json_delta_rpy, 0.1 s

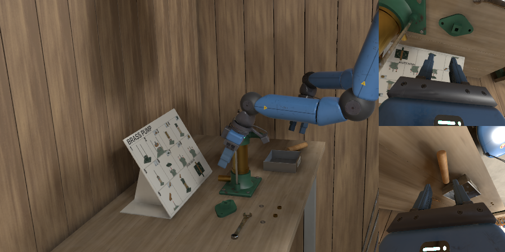R 459 -438 883, 21 31 -92, -82 57 0, 51. L 601 151 940, 44 1 -90, -4 100 -1, 39. Base. Camera 126 1576 1497, 37 -89 -27, -93 -37 -6

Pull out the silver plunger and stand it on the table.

{"left": {"position": {"x": 2.8, "y": -8.4, "z": 20.7}, "rotation": {"roll": -0.1, "pitch": -1.6, "yaw": 0.6}}}
